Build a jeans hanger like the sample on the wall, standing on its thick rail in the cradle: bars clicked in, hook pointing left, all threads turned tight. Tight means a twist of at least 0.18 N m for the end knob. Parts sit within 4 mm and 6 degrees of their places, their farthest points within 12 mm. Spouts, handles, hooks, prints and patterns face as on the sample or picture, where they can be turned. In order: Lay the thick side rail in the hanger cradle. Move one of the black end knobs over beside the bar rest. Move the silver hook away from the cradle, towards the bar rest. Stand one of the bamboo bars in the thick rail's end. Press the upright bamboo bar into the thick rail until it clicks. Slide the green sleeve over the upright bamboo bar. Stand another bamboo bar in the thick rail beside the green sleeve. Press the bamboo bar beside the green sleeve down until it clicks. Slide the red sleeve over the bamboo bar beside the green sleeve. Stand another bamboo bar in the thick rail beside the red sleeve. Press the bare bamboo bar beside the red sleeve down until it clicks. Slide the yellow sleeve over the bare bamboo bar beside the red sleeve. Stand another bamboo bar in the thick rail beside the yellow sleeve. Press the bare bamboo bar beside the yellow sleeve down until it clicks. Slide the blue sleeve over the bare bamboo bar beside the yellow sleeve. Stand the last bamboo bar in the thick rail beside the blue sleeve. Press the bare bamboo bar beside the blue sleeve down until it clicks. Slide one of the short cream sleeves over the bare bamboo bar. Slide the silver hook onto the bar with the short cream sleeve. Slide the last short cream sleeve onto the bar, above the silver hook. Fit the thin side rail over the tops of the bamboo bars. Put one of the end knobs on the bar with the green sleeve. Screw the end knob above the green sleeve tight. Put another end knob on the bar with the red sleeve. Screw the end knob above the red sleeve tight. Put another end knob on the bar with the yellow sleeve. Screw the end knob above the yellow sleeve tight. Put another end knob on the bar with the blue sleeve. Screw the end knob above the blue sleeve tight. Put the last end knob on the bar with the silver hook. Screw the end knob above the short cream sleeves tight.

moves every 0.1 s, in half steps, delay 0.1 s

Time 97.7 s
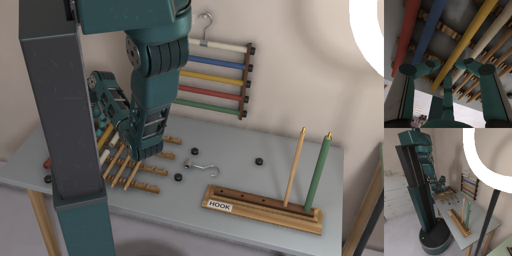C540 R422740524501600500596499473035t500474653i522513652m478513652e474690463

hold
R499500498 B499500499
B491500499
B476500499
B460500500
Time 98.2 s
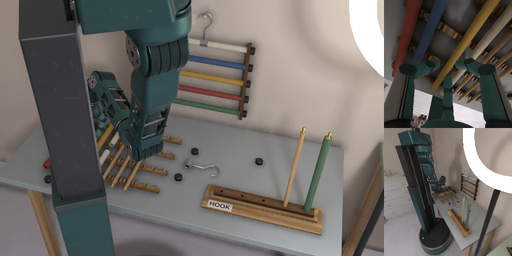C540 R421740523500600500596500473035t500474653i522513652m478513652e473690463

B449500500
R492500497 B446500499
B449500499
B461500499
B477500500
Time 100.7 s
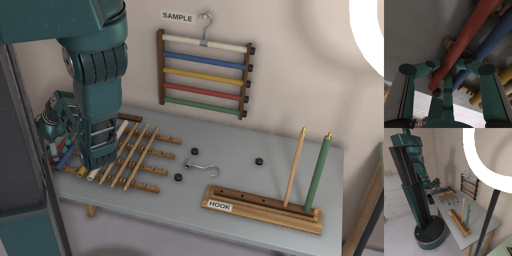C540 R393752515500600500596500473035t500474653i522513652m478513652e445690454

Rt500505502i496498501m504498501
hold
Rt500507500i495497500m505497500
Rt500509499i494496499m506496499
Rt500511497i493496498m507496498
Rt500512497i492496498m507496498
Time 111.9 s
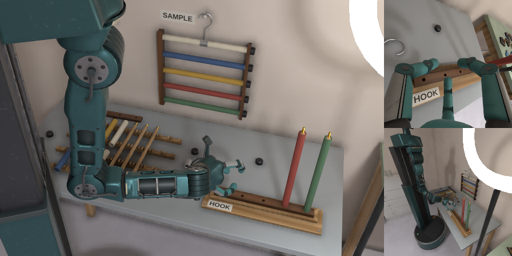C540 R535734477564561546566486426042t500471652i526515653m475515653e443692432

R398494547464472536500
R397494540469474531500
R394496538471476528500
R393498536473478527500
R392498534472480525500
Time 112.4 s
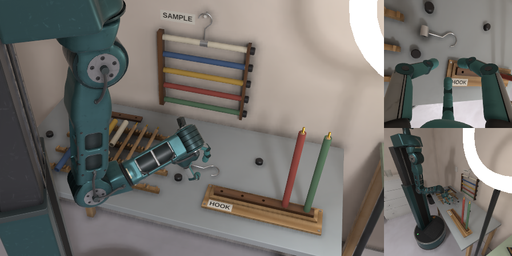C540 R507733486534588533584488447042t500471652i526515653m475515653e445692427

R393500531474482524500
R392502530474482524500
R389508529476482523500
R389512529475480522500
R396520525477482521500
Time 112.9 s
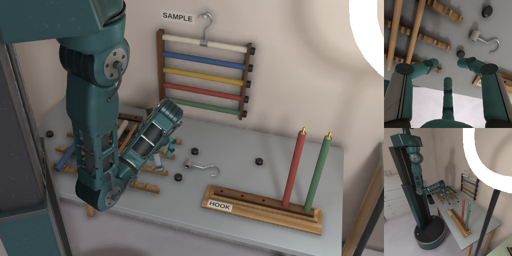C540 R476735493511599512593494464042t500471652i526515653m475515653e453693425

R412526522480486519500
R435528517486490516500
R459522512492494511500
R479514506496496506500
R490506503
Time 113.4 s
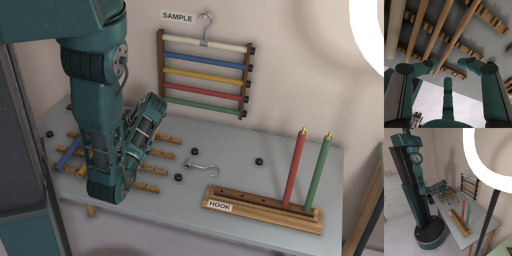C540 R461740496501600500596499472042t500471652i526515653m475515653e456693429

R496502502
hold
R500500500500500500500
R500504500t500505500i495497500m505497500
R500510500
R500522500t500505500
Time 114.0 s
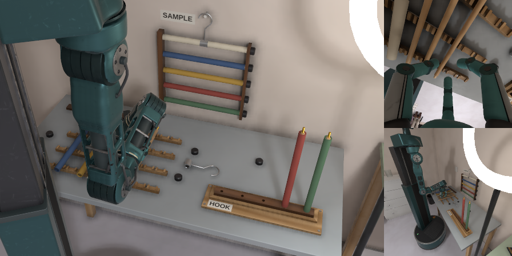C540 R460741496500600500596500473037t500473652i523513653m477513653e456693429

R500534500t500505498i493496497m507496497
R499542503t500501500i499500500m501500500
R498544501
R500536500
R502526499
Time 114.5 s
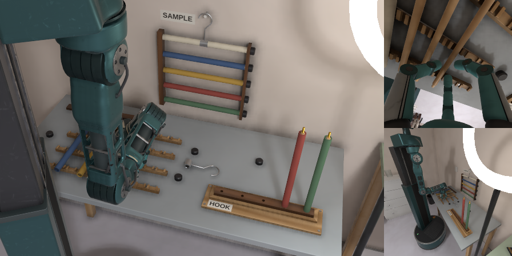C540 R460751496500600500596500473030t500477652i520511653m480511653e456693429

R500514500
R500506500
hold
hold
R500500500t500508501i494496500m506497500
hold
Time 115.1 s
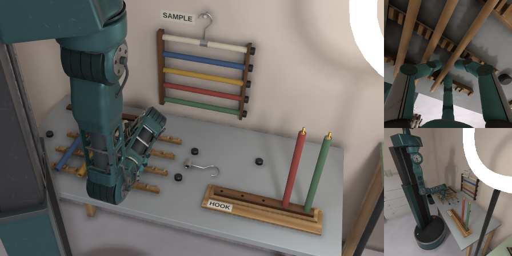C540 R460753496500600500596500473027t500478653i519511653m481511653e456693429

Rt500510500
Rt500512498
Rt500513497i496498499m504498499
Rt500515495i495497498m505497498
Rt500518492i493496497m507496497
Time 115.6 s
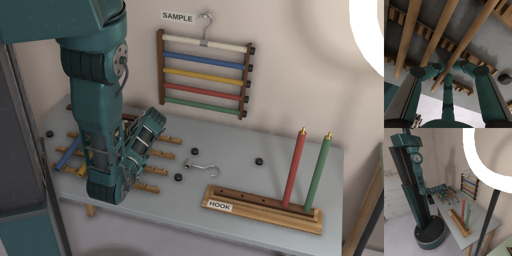C540 R460753496500600500596500473017t500486655i516509653m484509653e456693429

Rt500521489i491495496m509495496
Rt500523487i490494495m510494495
Ri488493494m512493494
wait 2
R500490500
R500478500
R500460500
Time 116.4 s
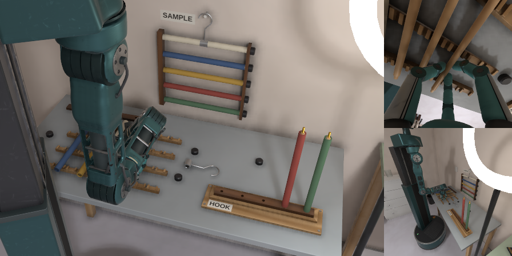C540 R460752496500600500596500472016t500487655i515509653m485509653e456693429

R504446500502500499500
R525436496507502496500
R549436491513506491500
R575448485521508487500
R594460482528510484500
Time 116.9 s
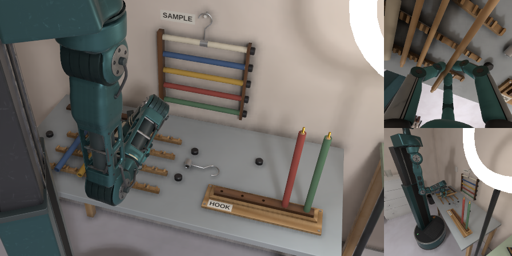C540 R467738495504600507595498470016t500487655i515509653m485509653e454693427

R602470480530512480500
R604478479530514480500
R603484477529514478500
R601486478529514478500
R598488478529514478500
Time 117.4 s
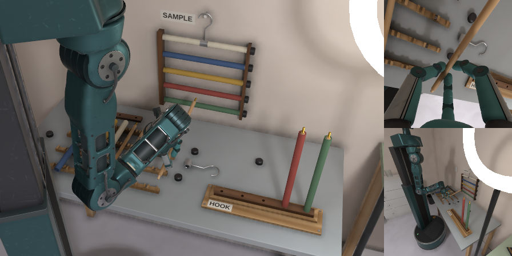C540 R491731491519594529591494460016t500487655i515509653m485509653e448693425

R596490477529514478500
R589492476529514477500
R584492476529514477500
R576496473529514477500
R572496473529516477500
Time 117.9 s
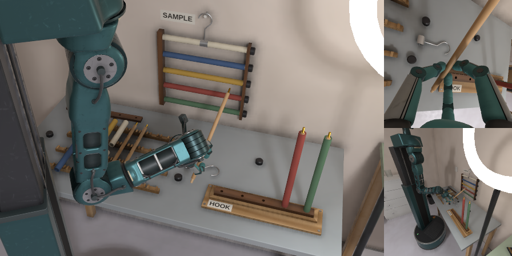C540 R517728486542576551584490446016t500487655i515509653m485509653e445692430

R565498474529516477500
R563498473527516478500
R560498472526516476500
R560498472526516476500
R556500474526516476500
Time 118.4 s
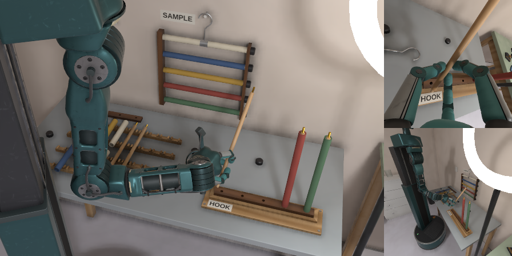C540 R535727479562551559573490433016t500487655i515509653m485509653e446693433

R556502474527516478500
R554504473527516478500
R555506472527516478500
R554510473526518476500
R552516474524518477500
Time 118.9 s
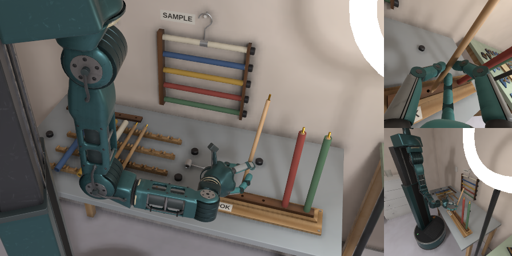C540 R549727472578522559561494421016t500487655i515509653m485509653e454693434

R544522476521516480500
R537524479519512484500
R526522485513510489500
R515516490508508494500
R505510497
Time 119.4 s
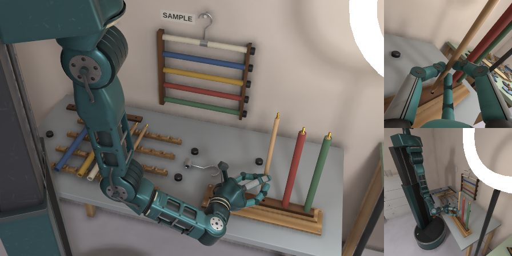C540 R559731467586501551551500414016t500487655i515509653m485509653e466693432

hold
R500500500
hold
hold
R501502502
R501506502
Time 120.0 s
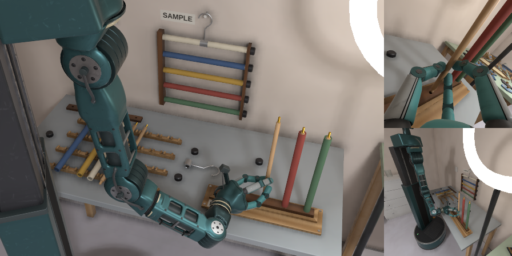C540 R560732466587500550550500413016t500487655i515509653m485509653e466693431

R501510502
R500510500502500499500
R500510500
R500510500
R500508500
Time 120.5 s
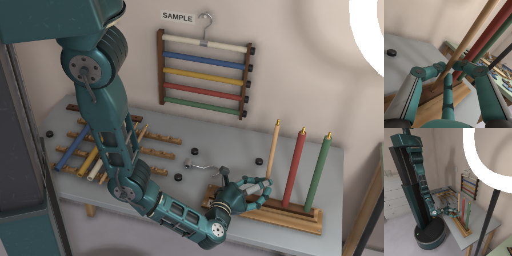C540 R560734467587500550550501413016t500487655i515509653m485509653e468693431

hold
hold
hold
R500502500t500512494i494497497m506497497
R500506500t500501500i499500500m501500500
R500508500t500499500i501501500m499500500
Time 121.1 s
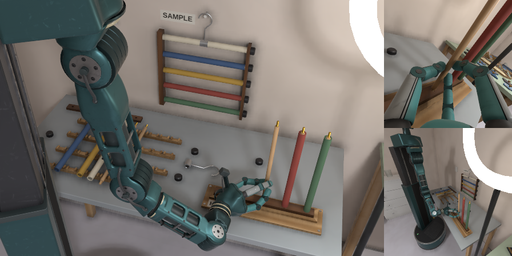C540 R560736467587500550550501413017t500485655i515509653m484509653e470693431

R500508500t500499500i502501500m498501500
Rt500499499i502501500m498501500
Rt500499499i503502500m497502500
R491502496t500491498i506504500m493504500
R479500490t500488498i508505500m489507499
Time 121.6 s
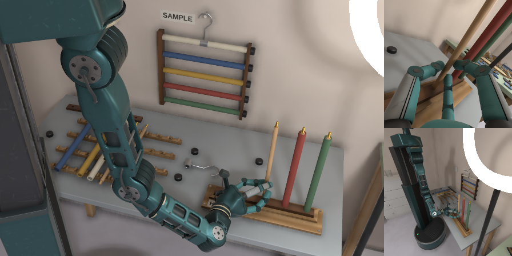C540 R560737466587500550550501413024t500482655i518511653m482511653e471692431

R465498479t500492498i505503499m493504499
R454490471t500498499i501501499m498501499
R453464474m503498500
R462430481
R475404490
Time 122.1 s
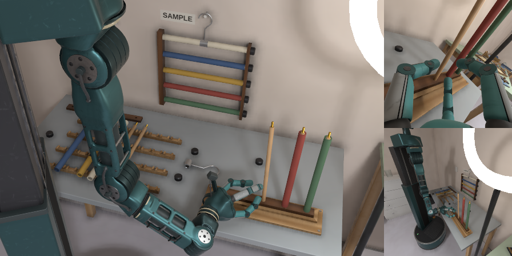C540 R550730460587500550550501413038t500473653i524514652m476514653e456693433

R487394497
R496388502
R502386504
R504388507
R507388510
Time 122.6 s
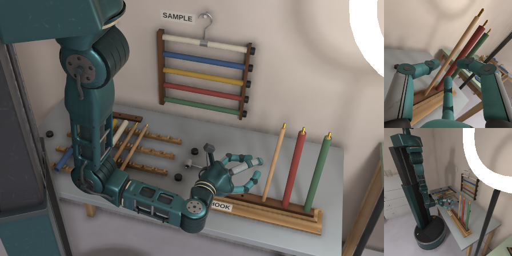C540 R548702461587501550550501413037t500473653i524514652m477513653e445692437

R508388512
R511390513499498498500
R513404512
R513422512
R509444509
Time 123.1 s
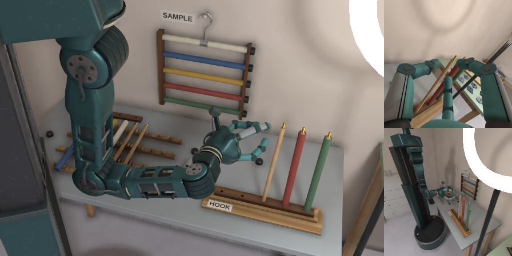C540 R551676464586501550550500414037t500473653i523514652m477513653e448693435

R504464507
R502484504
R500494500
hold
hold
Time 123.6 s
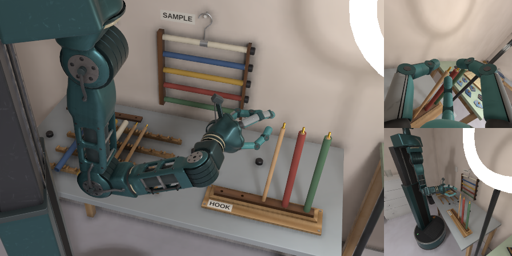C540 R551671465586500550550500414037t500473653i523514652m477513653e450693435

R511500495
R524500490
R542500481
R555500475
R561500478
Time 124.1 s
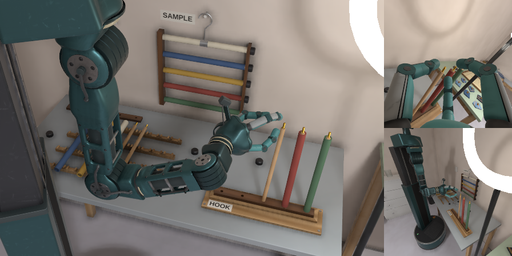C540 R559671461586500551551500414037t500473653i523514652m477513653e458693433

R559502488500502500500
R545508500
R529514508
R515518508500500500500
R504520504
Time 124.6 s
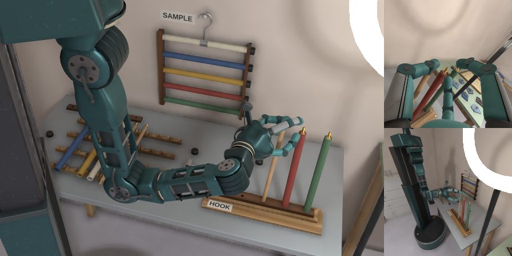C540 R569673461587500550550500413037t500473653i523514652m477513653e466693431

R495516503
R486514503
R482516504
R485522505t500501500
R494530505
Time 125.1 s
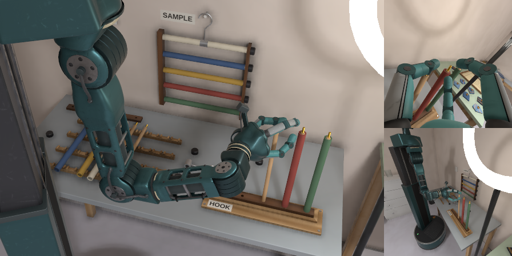C540 R566675461587498550550501413037t500474652i523514652m477513653e464693432

R498538505
R500538504
Rt500499500
R501538506
Rt500498500
